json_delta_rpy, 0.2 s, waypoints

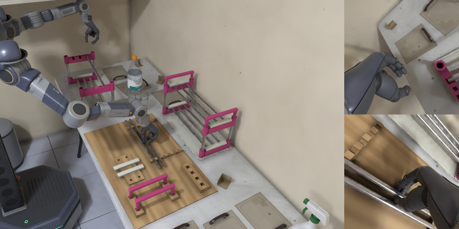R 603 -363 766, -27 0 -96, 96 1 -27, 9, tips 15 35 124, 24 58 126, 6 59 125, -10 40 61, -21 39 55. L 588 457 989, -41 0 -91, -91 0 41, 28, tips 15 -25 124, 24 -68 125, 7 -68 126, -10 -40 66, -21 -40 59. Base. Camera 61 -1446 1868, 43 67 -61, 86 -50 6

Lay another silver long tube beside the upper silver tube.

{"right": {"position": {"x": -0.7, "y": 1.3, "z": 14.2}, "rotation": {"roll": 0.0, "pitch": 0.1, "yaw": 0.5}, "grip": 0.00, "thumb": {"thumb_x": 0.9, "thumb_y": 9.6, "thumb_z": -2.6}, "index": {"index_x": -1.3, "index_y": -6.7, "index_z": -2.1}, "middle": {"middle_x": -0.4, "middle_y": -3.3, "middle_z": -1.0}, "ring": {"ring_x": 0.0, "ring_y": 0.1, "ring_z": -2.3}, "little": {"little_x": 0.1, "little_y": 0.0, "little_z": -1.5}}, "left": {"position": {"x": -33.3, "y": 42.5, "z": -1.9}, "rotation": {"roll": 0.1, "pitch": 0.1, "yaw": 0.0}, "thumb": {"thumb_x": 0.0, "thumb_y": 0.7, "thumb_z": 0.5}, "index": {"index_x": 0.4, "index_y": -0.5, "index_z": 0.4}, "middle": {"middle_x": 0.0, "middle_y": 0.6, "middle_z": 0.0}, "ring": {"ring_x": 0.0, "ring_y": -0.3, "ring_z": -0.3}, "little": {"little_x": -0.6, "little_y": -0.1, "little_z": -0.4}}}
